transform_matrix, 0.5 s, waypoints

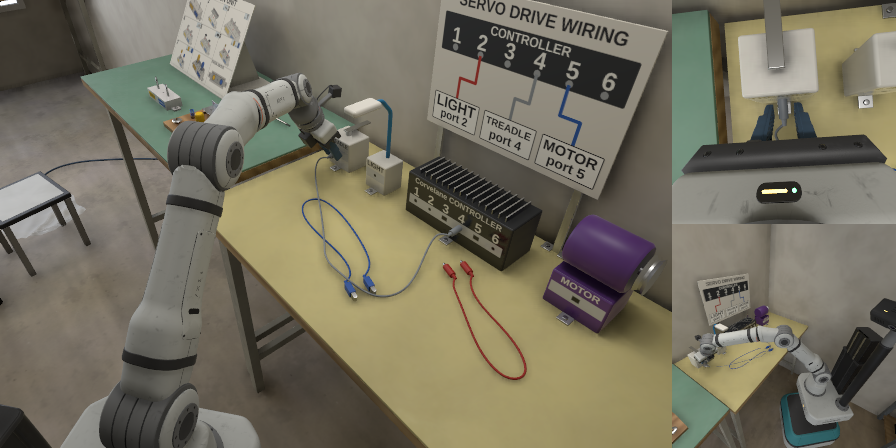R 793 -122 55, 39 -30 -87, -63 -78 -1, 27. Base. Camera -245 -354 681, 76 17 -63, 20 -98 -1
matrix: 0.673 -0.631 0.385 0.793 -0.553 -0.775 -0.304 -0.122 0.491 -0.008 -0.871 0.055; gripper: 0.027
base: 0.000 0.000 0.000

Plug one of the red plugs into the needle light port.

matrix: 0.742 -0.558 0.372 0.723 -0.502 -0.830 -0.244 -0.113 0.445 -0.005 -0.896 0.091; gripper: 0.032
